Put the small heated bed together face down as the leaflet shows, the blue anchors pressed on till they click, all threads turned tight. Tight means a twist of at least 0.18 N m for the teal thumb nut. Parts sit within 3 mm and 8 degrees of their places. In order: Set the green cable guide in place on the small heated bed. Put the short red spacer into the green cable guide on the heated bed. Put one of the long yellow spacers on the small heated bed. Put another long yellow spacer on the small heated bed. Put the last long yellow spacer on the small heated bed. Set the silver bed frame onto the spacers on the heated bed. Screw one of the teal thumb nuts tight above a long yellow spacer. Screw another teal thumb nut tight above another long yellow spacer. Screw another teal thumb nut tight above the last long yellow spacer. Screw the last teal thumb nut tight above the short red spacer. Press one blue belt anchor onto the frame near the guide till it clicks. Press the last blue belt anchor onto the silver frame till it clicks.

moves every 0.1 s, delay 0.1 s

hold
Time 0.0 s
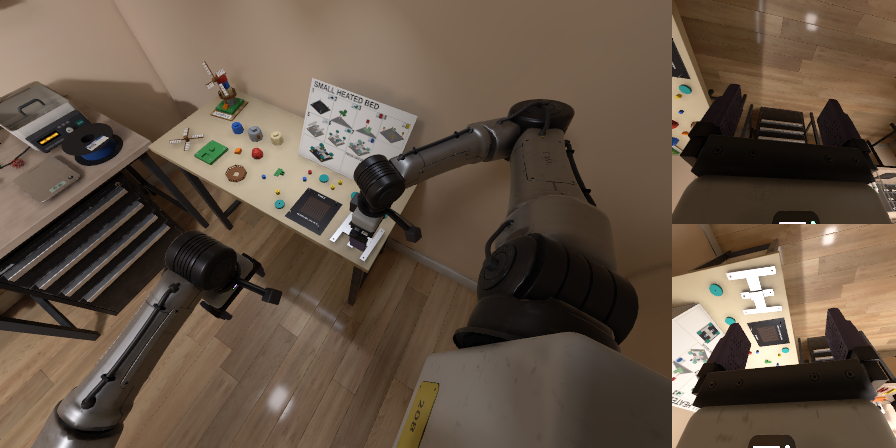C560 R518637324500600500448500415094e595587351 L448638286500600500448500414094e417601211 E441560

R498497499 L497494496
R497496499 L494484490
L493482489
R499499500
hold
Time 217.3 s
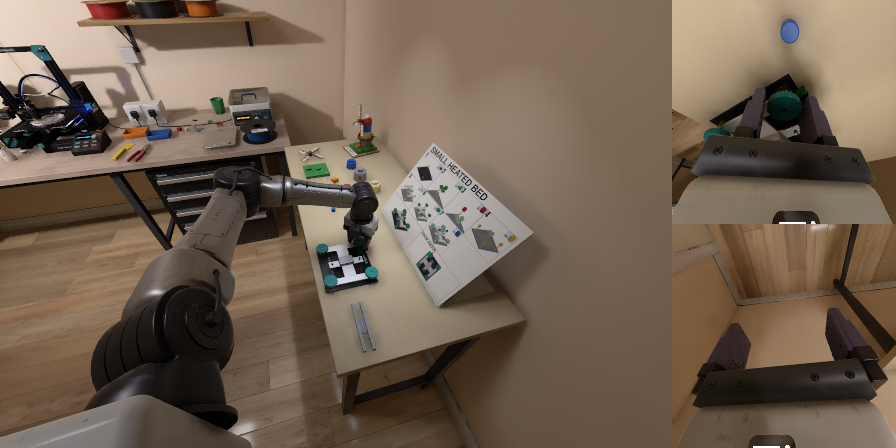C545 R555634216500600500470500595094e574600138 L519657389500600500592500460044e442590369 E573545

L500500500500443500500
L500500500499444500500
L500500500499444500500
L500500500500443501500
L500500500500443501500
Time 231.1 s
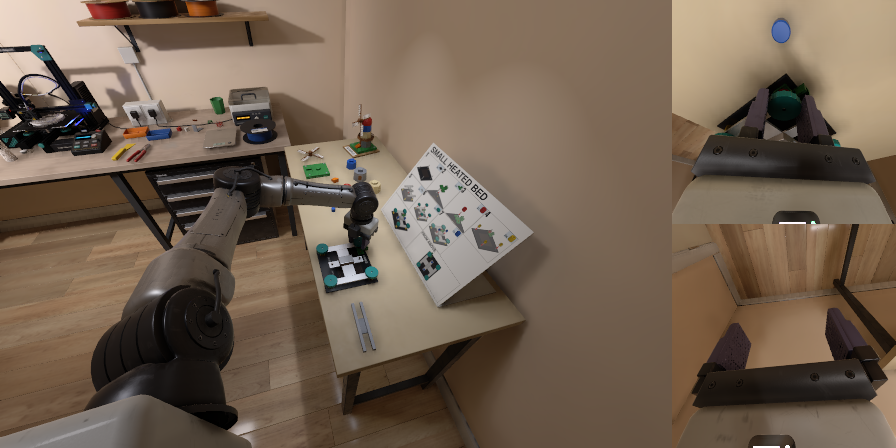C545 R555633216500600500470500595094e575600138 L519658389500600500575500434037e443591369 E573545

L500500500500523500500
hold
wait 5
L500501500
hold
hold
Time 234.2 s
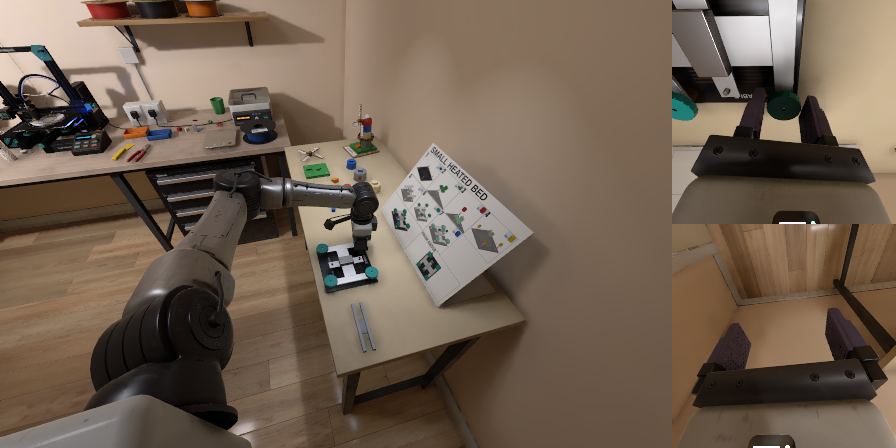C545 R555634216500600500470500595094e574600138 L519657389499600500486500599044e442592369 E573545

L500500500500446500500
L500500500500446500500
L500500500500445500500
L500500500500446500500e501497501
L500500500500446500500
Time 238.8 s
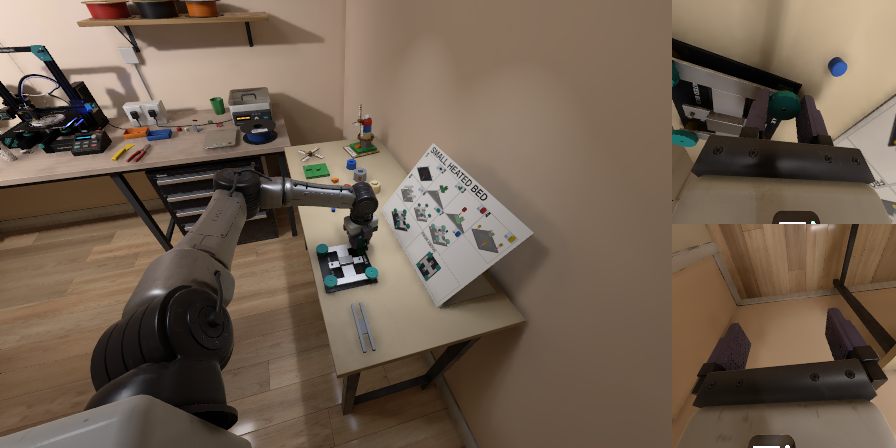C545 R555634216500600500470500595094e574600138 L519658389500600500591500541036e442591369 E573545

L499507499500520501500
L499508499500537500500
L499508499500530500500
hold
hold
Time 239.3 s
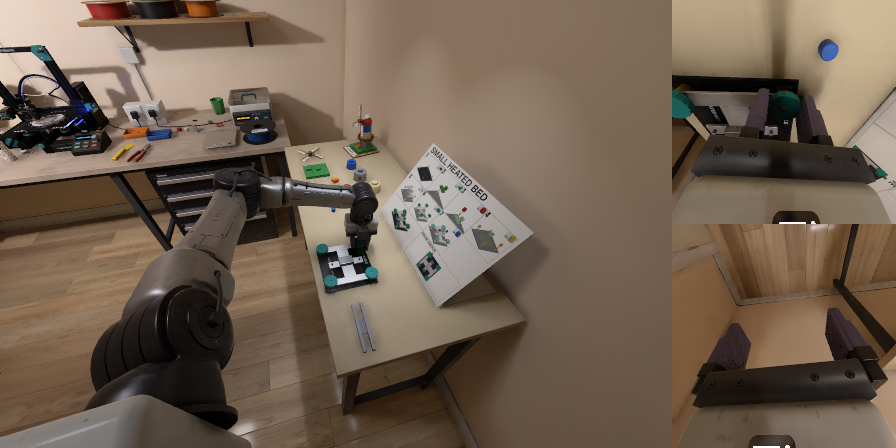C545 R555634216500600500470500595094e574600138 L519658389500600500600500508036e442591369 E573545

hold
L499504499
L500501500500500500510
L500500500
hold
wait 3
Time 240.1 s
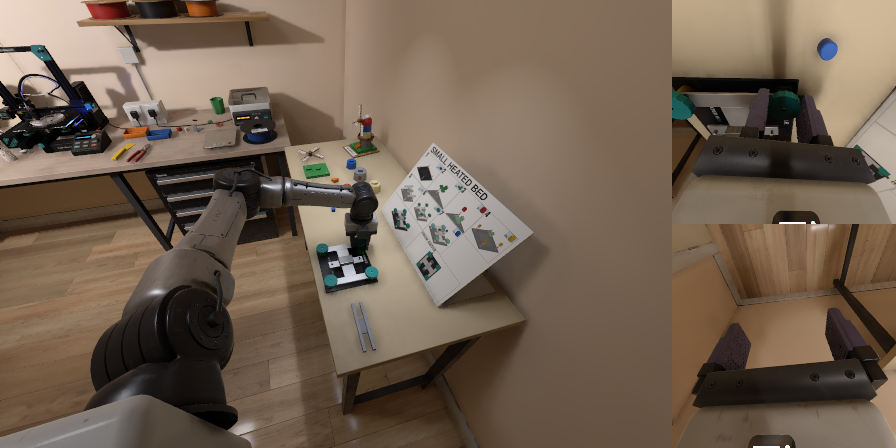C545 R555633216500600500470500595094e575600138 L519658389500600500600500508036e442591369 E573545

hold
hold
hold
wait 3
L500496500500499500486
L500491500500497500500
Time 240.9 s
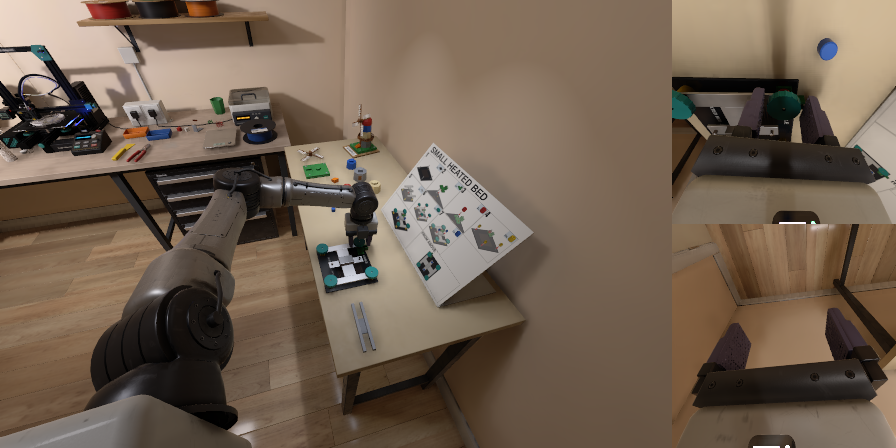C545 R555633216500600500470500595094e575600138 L519658389500600499600500508046e442591369 E573545

L501486502500482500500
L502485505500466501500
L504489510500458501500
L506494514500457500500e507503500
L507498516500457500500e510505500
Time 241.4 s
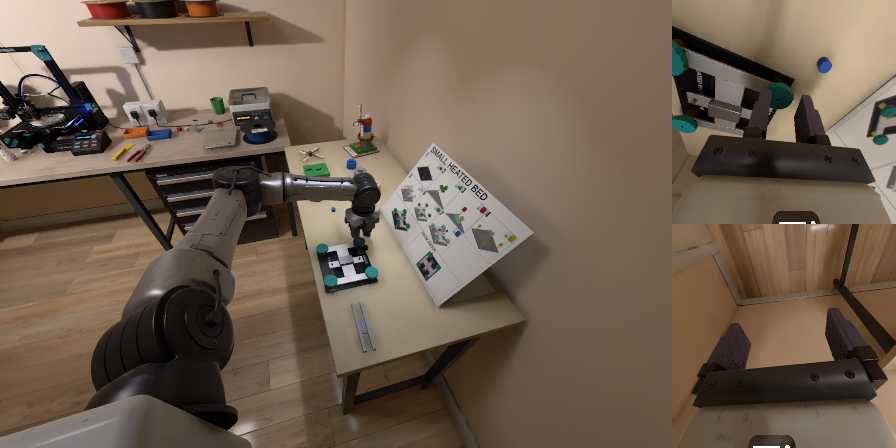C545 R555633216500600500470500595094e575600138 L521651393500600500580500560032e444591369 E573545

L508498517500457500500
L508500517500457500500
L507501517500457500500
L507504516500457500500
L506505515500458501500
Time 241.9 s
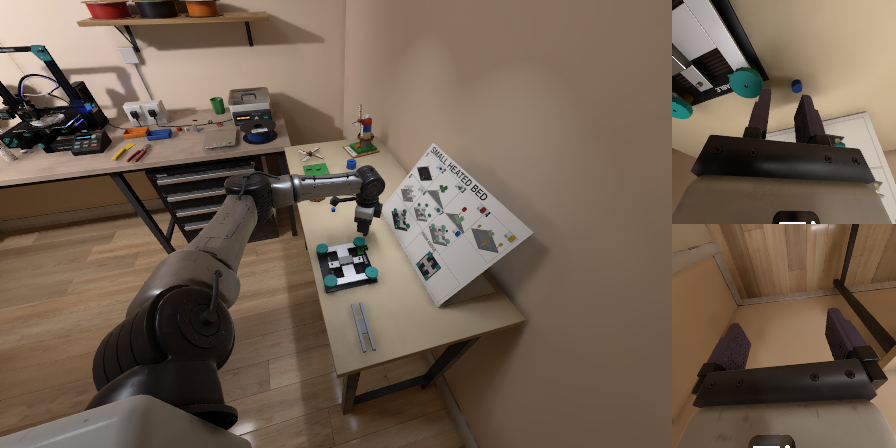C545 R555634216500600500470500595094e574600138 L524651401500600499522500598032e449595369 E573545

L505507511500464501500
L503508506501473500500
L501509502501485500500
L499510501
L500509500
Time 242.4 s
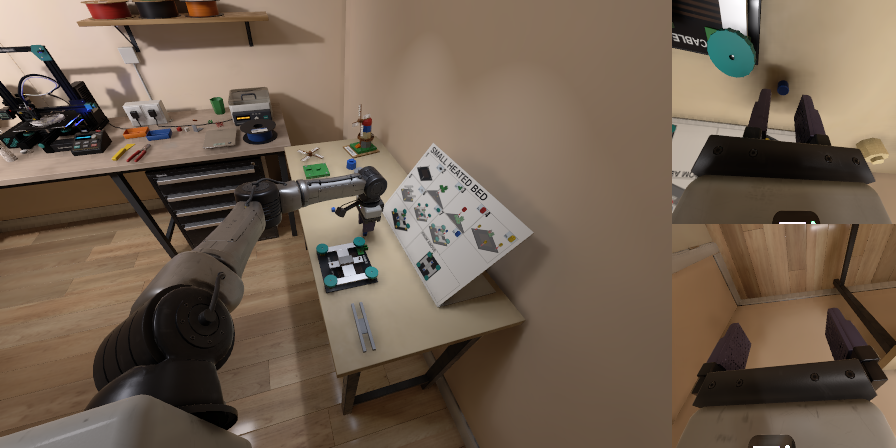C545 R555634216500600500470500595094e575600138 L526655405500600500473500596032e454599368 E573545

L500507500
L500505500
L500503500
hold
L500501500
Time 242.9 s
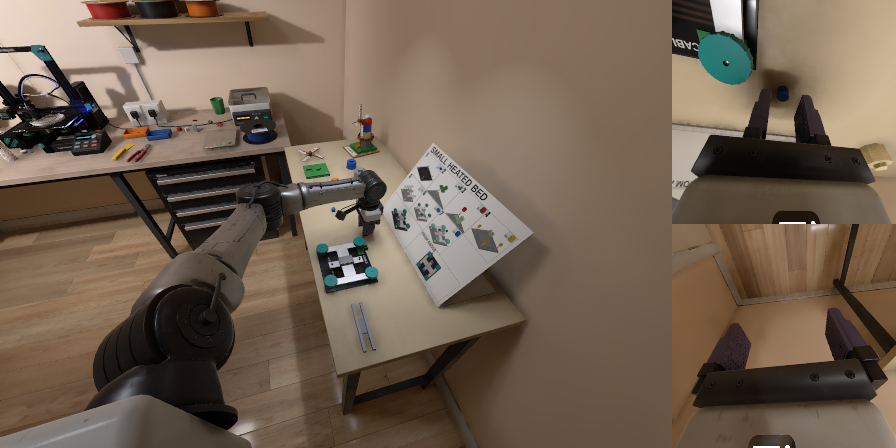C545 R555634216500600500470500595094e575600138 L526658405500600500474500596032e454601367 E573545

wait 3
L500503499
L499507499
L499511499
L500512499
L500510499
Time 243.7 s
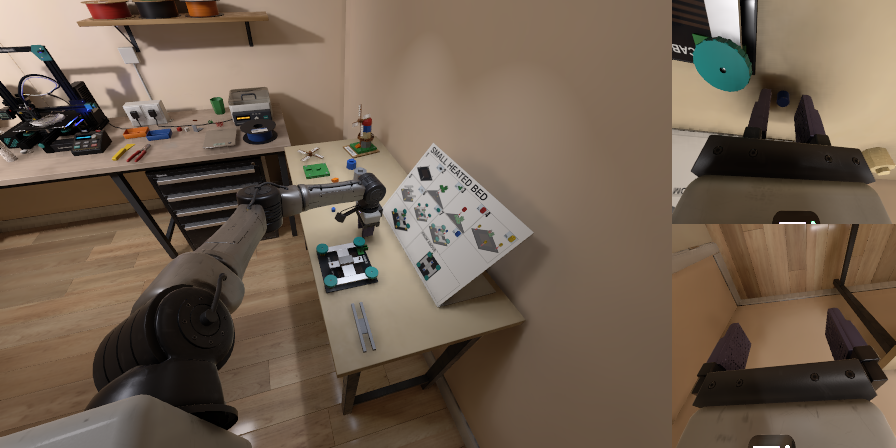C545 R555634216500600500470500595094e574600138 L525662405500600500474500596032e454602367 E573545

L500506500
hold
hold
L500500500500500500468
hold
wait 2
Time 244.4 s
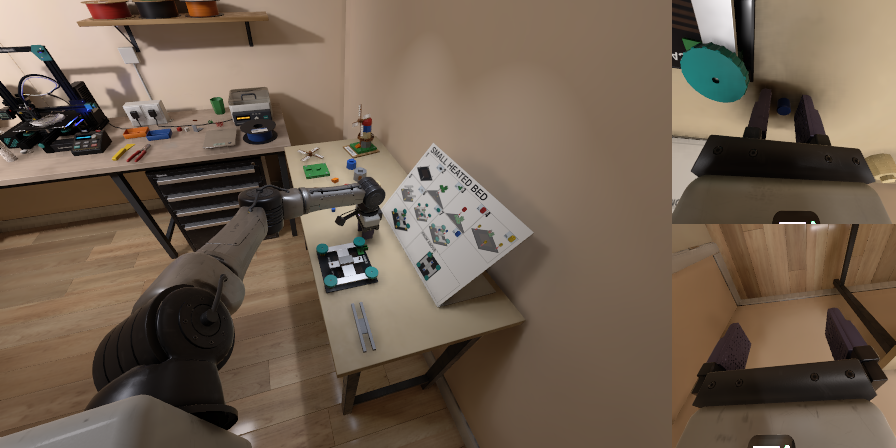C545 R555634216500600500470500595094e574600138 L526664405500600500474500596032e455603367 E573545

hold
hold
hold
hold
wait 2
L500488499
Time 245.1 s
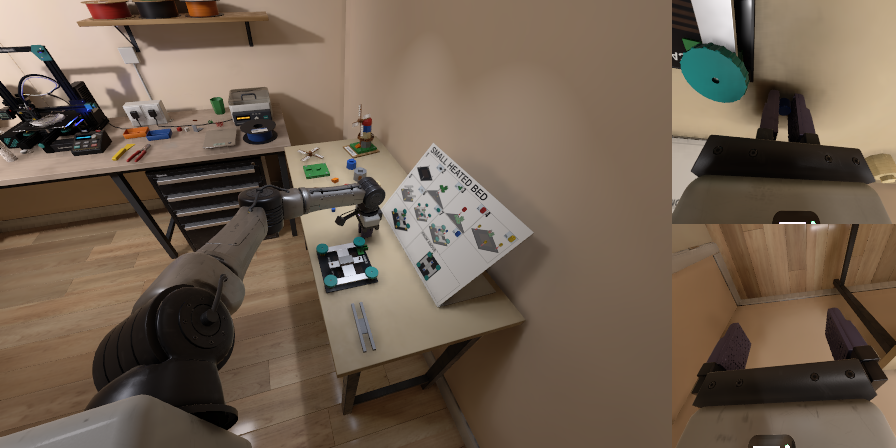C545 R555634216500600500470500595094e574600138 L526664405500600500474500596015e455603367 E573545

L499476497
L497468487
L494470474499501500500
L491480462
L490490455499501500500
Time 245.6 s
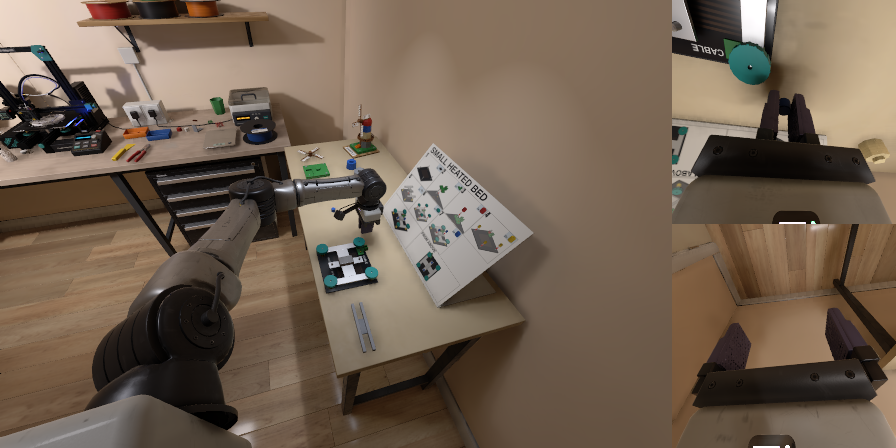C545 R555634216500600500470500595094e574600138 L524652399500600500474500597015e449596368 E573545

L489497452
L489500454499501500500
L491504462
L494506472
L497508485
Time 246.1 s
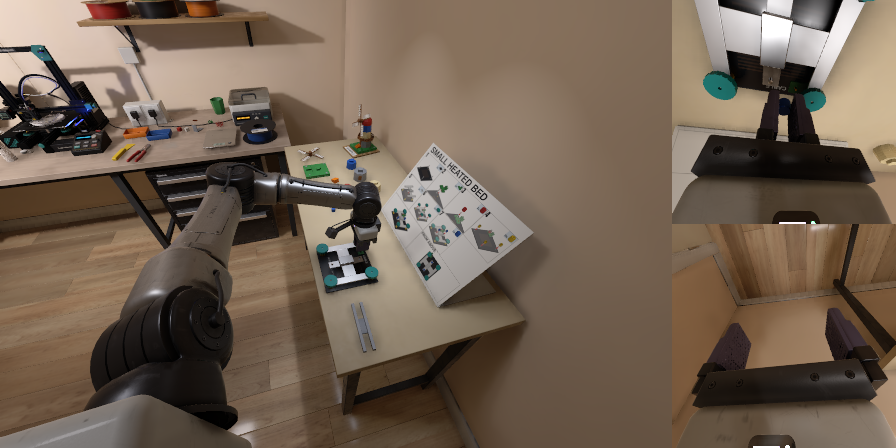C545 R555634216500600500470500595094e574600138 L519650377500600500476500597015e440587369 E573545

L499509495
L500507500
L500504500
hold
L500501500
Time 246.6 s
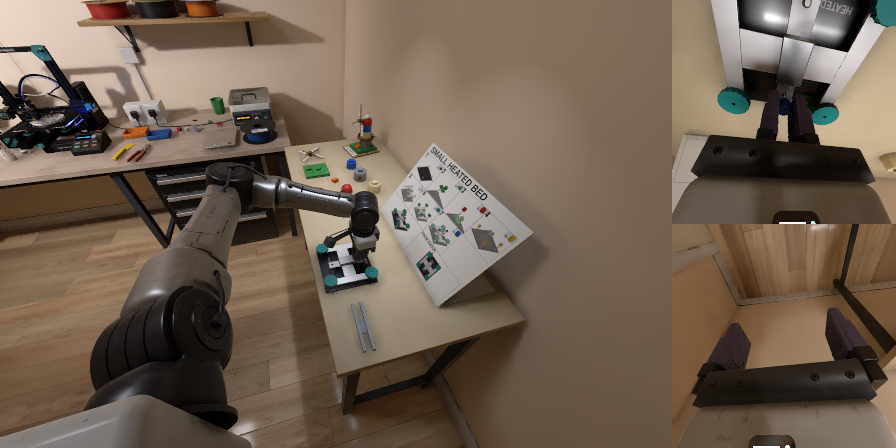C545 R555634216500600500470500595094e574600138 L518654373500600499476501597015e439588369 E573545

hold
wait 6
L500501500
L500503501
L500505501501500500500
L500506500
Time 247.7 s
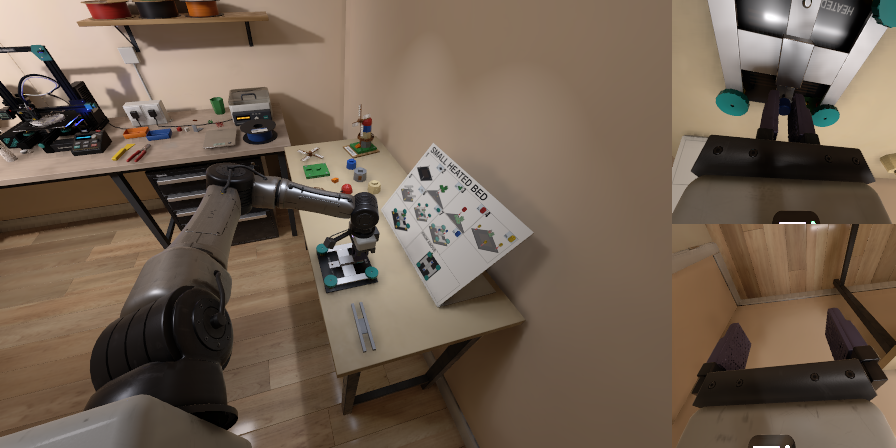C545 R555634216500600500470500595094e574600138 L518655373500600499476501597015e439588369 E573545

L500505500
L500504500
L500504500
L500504500
L500503500
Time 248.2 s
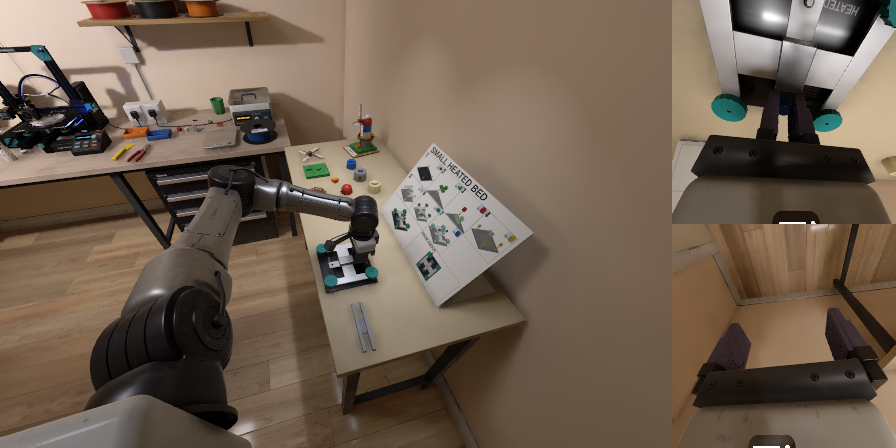C545 R555634216500600500470500595094e574600138 L518657373500600500476500597015e440590369 E573545

L500502500
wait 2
L499503500
L499506500
L499508500
L499510499
hold
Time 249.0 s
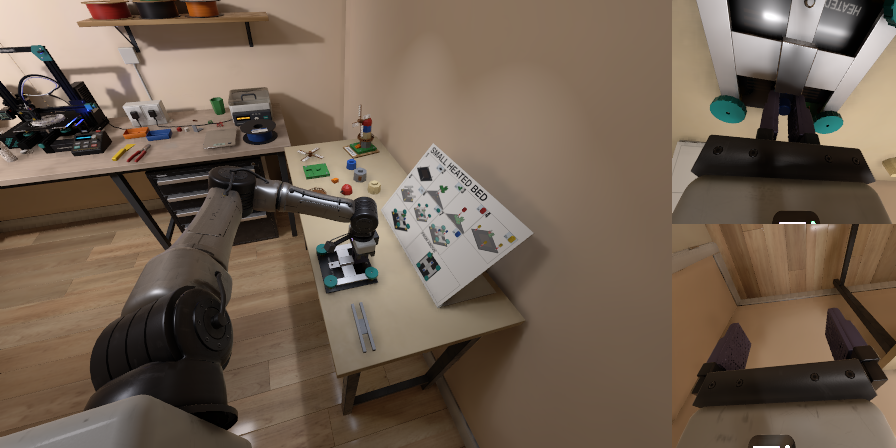C545 R555634216500600500470500595094e574600138 L518658373500600500476500597015e440590369 E573545

L499511499
hold
hold
L499504500
L500499500
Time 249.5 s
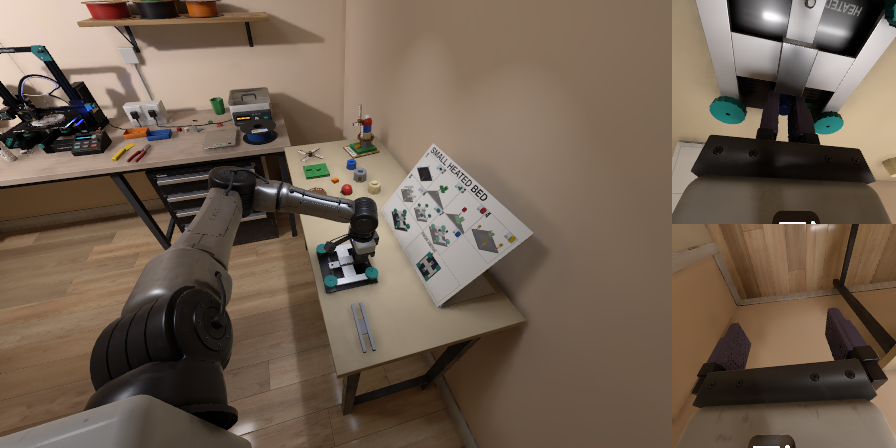C545 R555634216500600500470500595094e574600137 L518658373500600500476500597015e440590369 E573545

L500498500
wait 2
L500499501
L500500501500500500510
L500500501500500500508
hold
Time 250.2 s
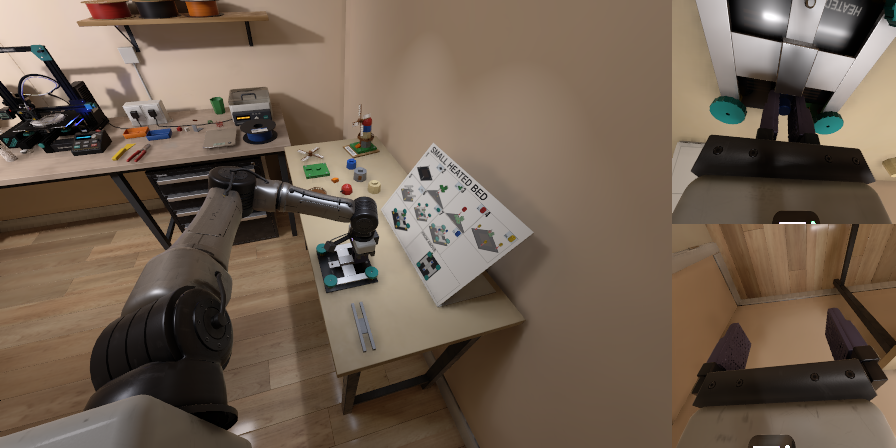C545 R555633216500600500470500595094e575600138 L518658373500600500476500597015e440590369 E573545

hold
hold
hold
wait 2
L499488503
L497477510500500500509
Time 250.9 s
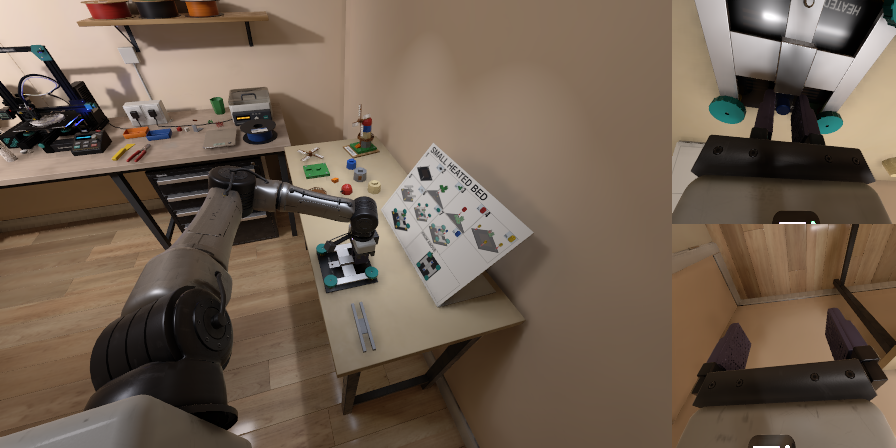C545 R555634216500600500470500595094e574600138 L518658373500600500476500597023e440590369 E573545

L491479528
L486491544
L482498553500499500500
L482500554
L482500554
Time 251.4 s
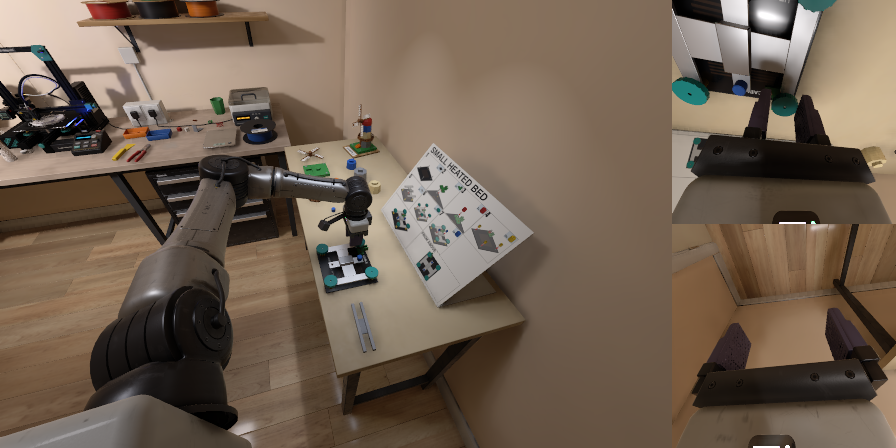C545 R555634216500600500470500595094e574600138 L513651389500600500475500597032e437583369 E573545

L482500554
L482500554
L483500554
L483501554500499500500
L484502552e529519500
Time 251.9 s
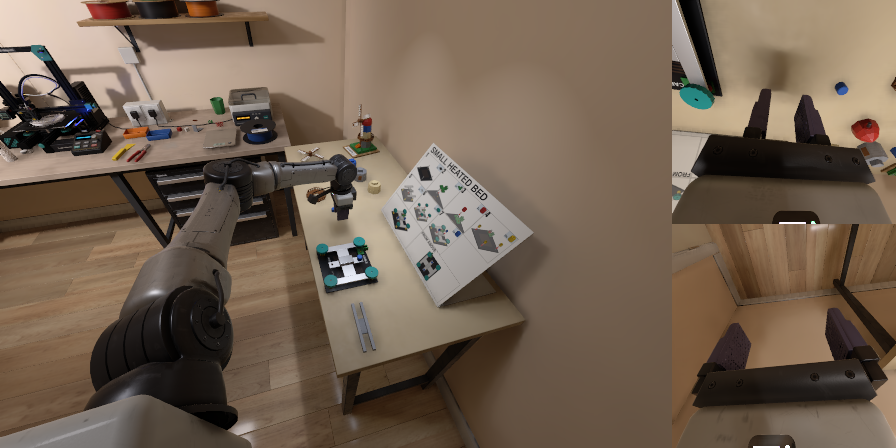C545 R555634216500600500470500595094e574600138 L503651421500600500475501597032e442590369 E573545

L487507541
L492511529
L496514514
L499513504
L500510500
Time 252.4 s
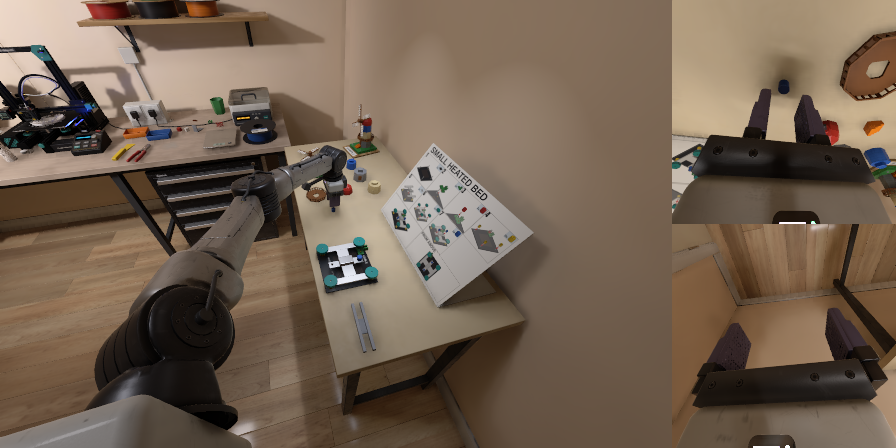C545 R555634216500600500470500595094e574600138 L497654437501600499474501597032e454595369 E573545

L501507500
L501504500
L501503500
hold
hold
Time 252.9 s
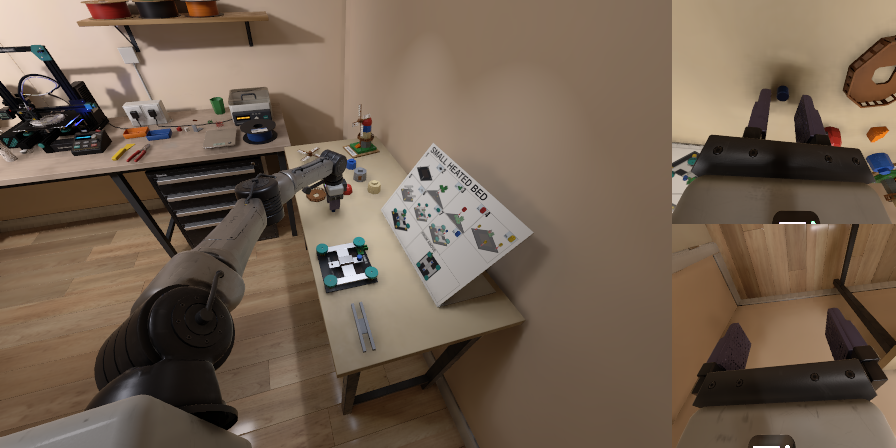C545 R555634216500600500470500595094e574600138 L497658437500600500474500597032e455597368 E573545

hold
L500504499
L500508498
L500512498
L500512499
L500509500
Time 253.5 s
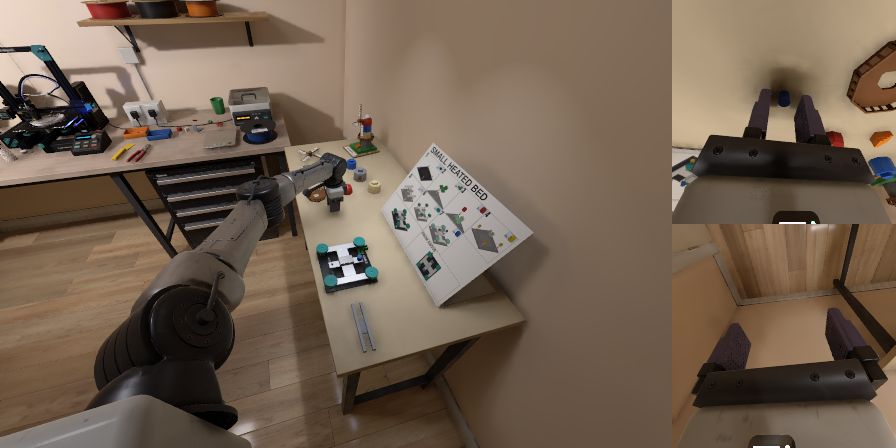C545 R555634216500600500470500595094e575600138 L497661436500600500474500597032e455598368 E573545

L500505501
hold
L500501500
hold
L500500500500500500468
hold
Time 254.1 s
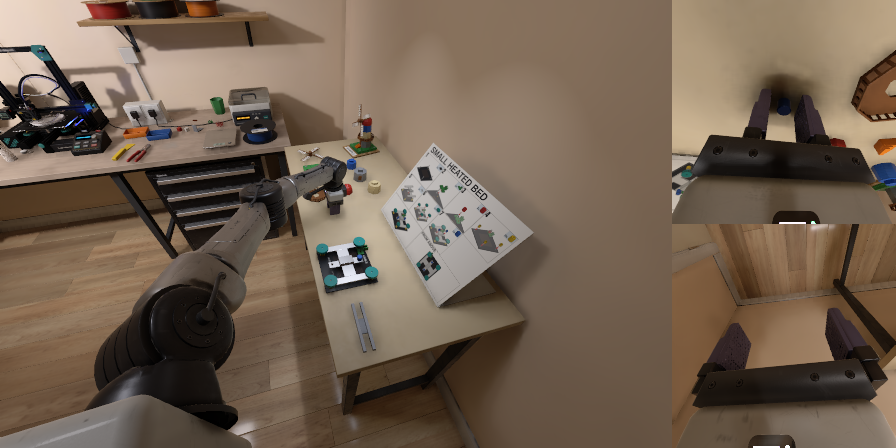C545 R555634216500600500470500595094e574600138 L497664436500600500474500597032e457600368 E573545

hold
hold
hold
hold
hold
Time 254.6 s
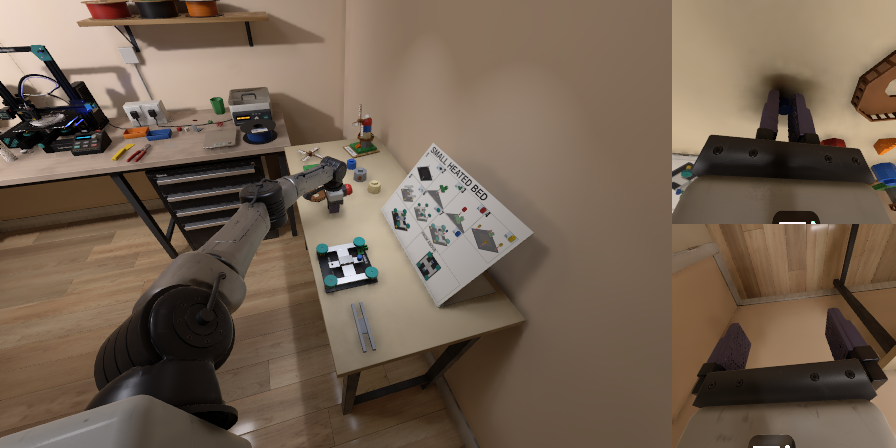C545 R555634216500600500470500595094e574600138 L497664436500600500474500597015e457600368 E573545

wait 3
L500488498
L500476495
L499470483501500500500
L499473467
L499481454
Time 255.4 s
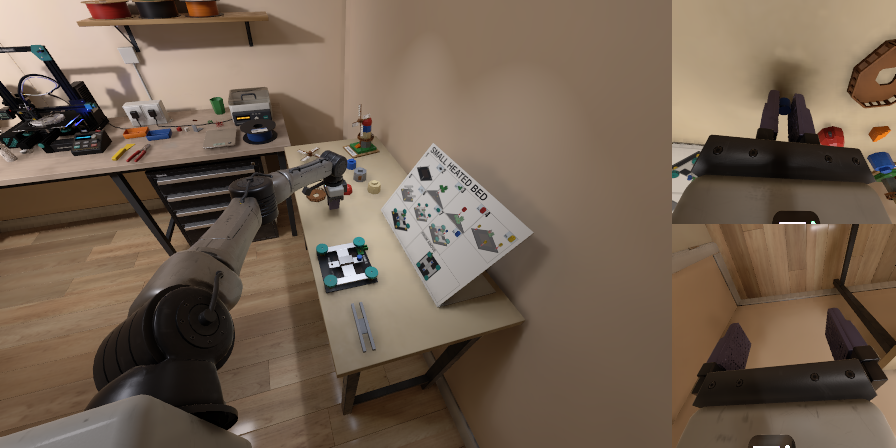C545 R555634216500600500470500595094e574600138 L497656433500600501474499597015e449595369 E573545

L500489449
L501495448498501500500
L500498448
L500500447
L499500447
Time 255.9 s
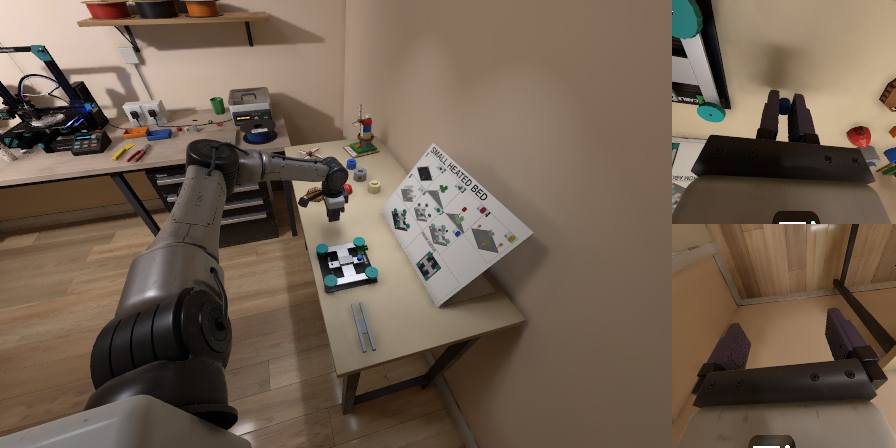C545 R555634216500600500470500595094e575600138 L497650405500600501475499597015e432569369 E573545

L499501448
L500500449
L500500449
L500501451499501499500e497493498
L500503460
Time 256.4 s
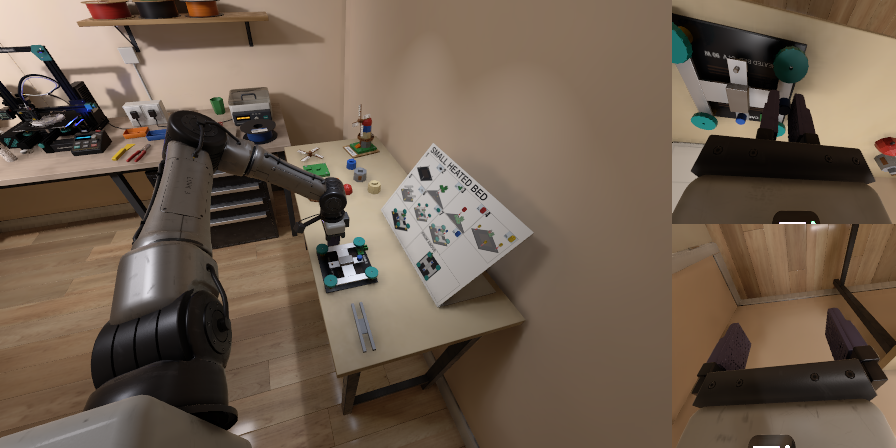C545 R555634216500600500470500595094e574600138 L497650381500600500475500597015e430559367 E573545

L500506471
L500508484
L500508494
L500507500
L500504501
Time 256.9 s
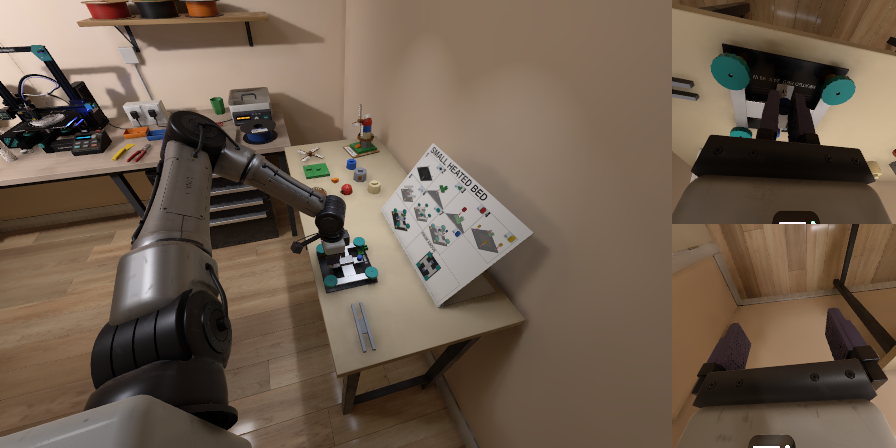C545 R555634216500600500470500595094e574600138 L497653368501600500476501597015e430560367 E573545

L500502501
hold
hold
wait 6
L500501500
L500503500
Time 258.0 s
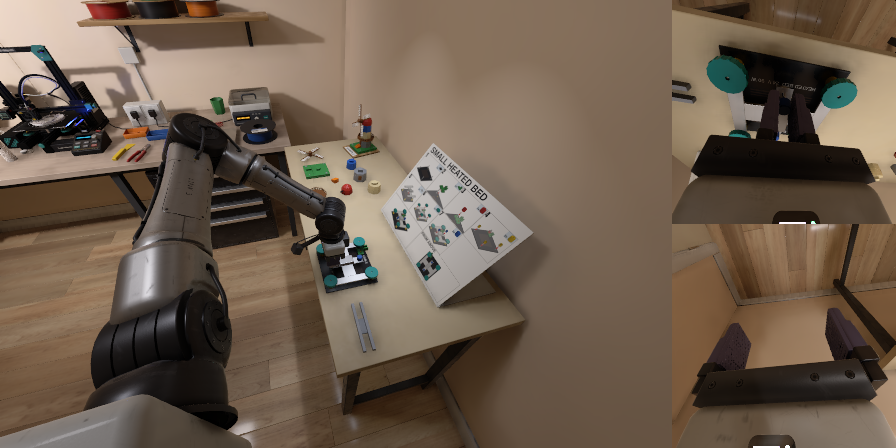C545 R555634216500600500470500595094e574600138 L497654368501600500476501597015e430561368 E573545

L500505499
L500506499
L500505499
L500504500
L500504500
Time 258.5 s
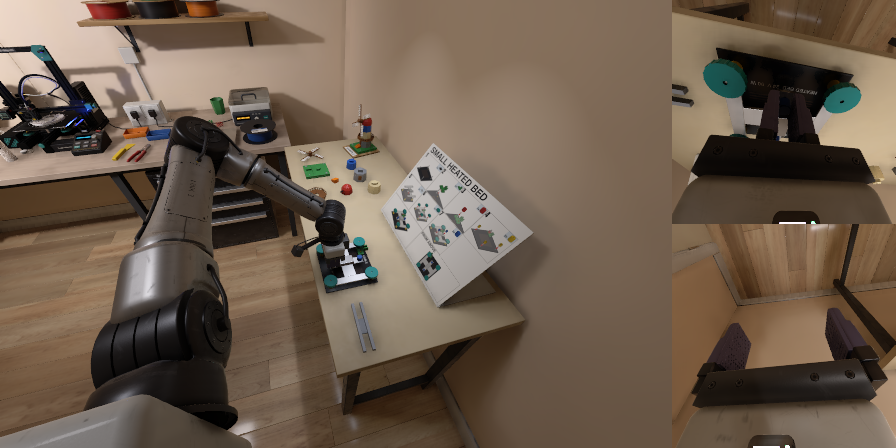C545 R555634216500600500470500595094e574600138 L497656368501600500476501597015e430563368 E573545

L500504500
L500503500
hold
hold
L500503500
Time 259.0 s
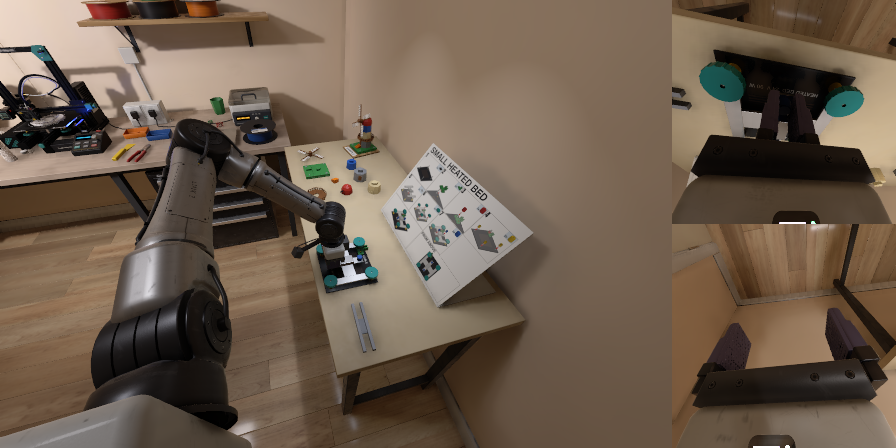C545 R555634216500600500470500595094e574600138 L497658368501600500476501597015e430564368 E573545

L499506499
L499508499
L499510499500500501500
L499511499
hold
hold
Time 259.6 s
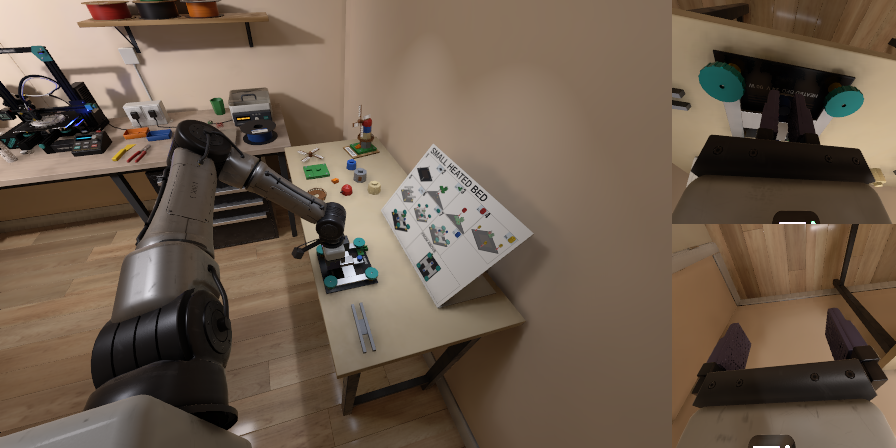C545 R555634216500600500470500595094e574600137 L497658368500600500476500597015e430565368 E573545

hold
L499512499
L498513498
L498513498
hold
hold
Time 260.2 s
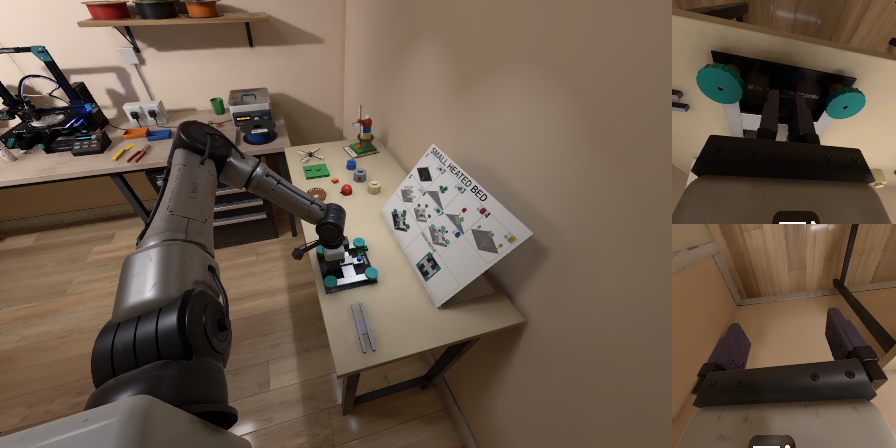C545 R556631216500600500469500595094e577597138 L497656367500600500475500597015e430562367 E573545

hold
L499504499
L499498499500500500510
L500497500500500500509
hold
hold
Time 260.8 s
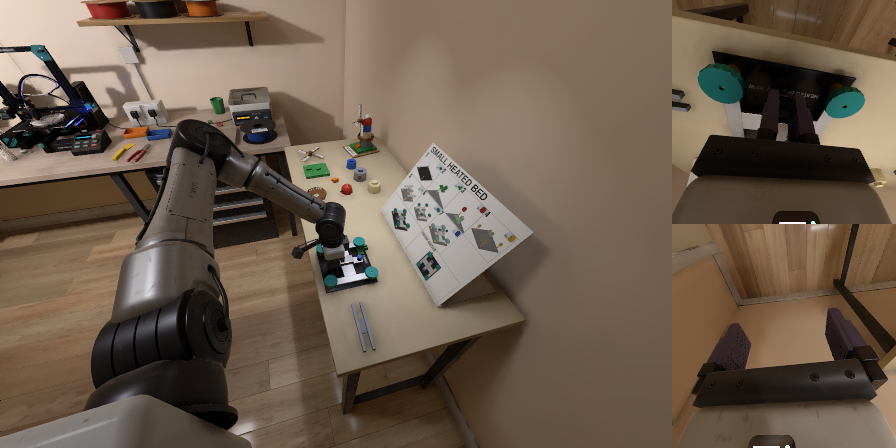C545 R555634216500600500470500595094e575600138 L497658368500600500476500597015e430565368 E573545

hold
hold
L500499500
L500493500
L500487500500500500476
L500490500
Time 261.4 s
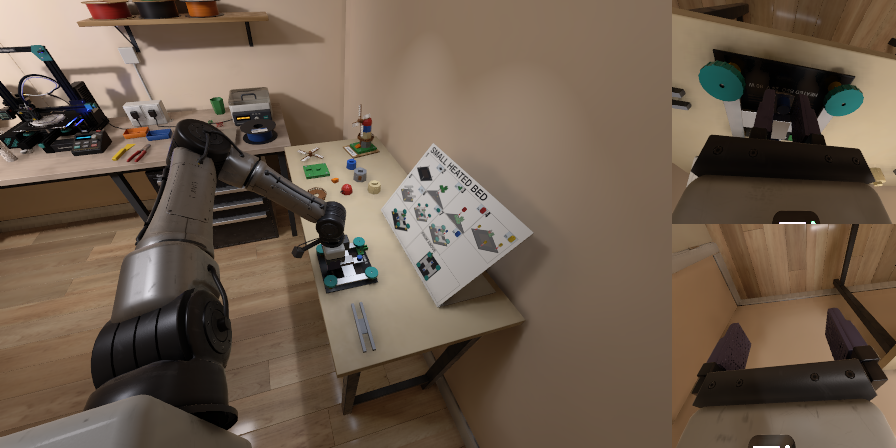C545 R555634216500600500470500595094e574600138 L497657368500600500476500597024e430564368 E573545

hold
L500500499
hold
hold
hold
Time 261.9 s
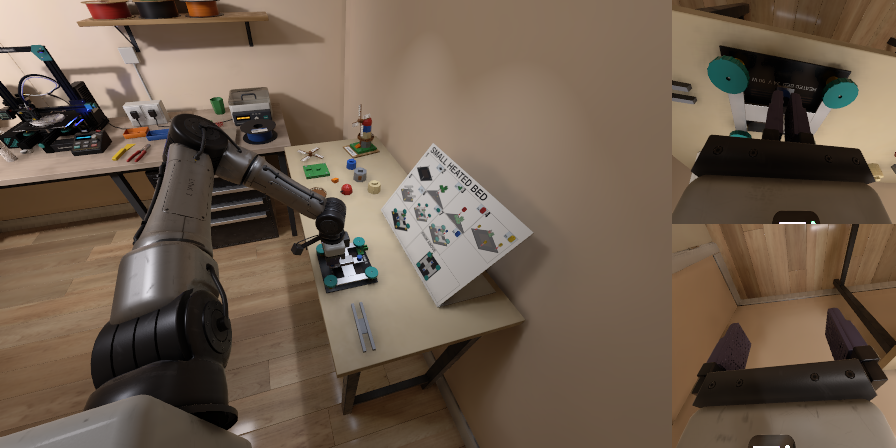C545 R555634216500600500470500595094e574600138 L497654368500600500476500597003e430562368 E573545

hold
hold
hold
L499503501
L499505501
L499507500
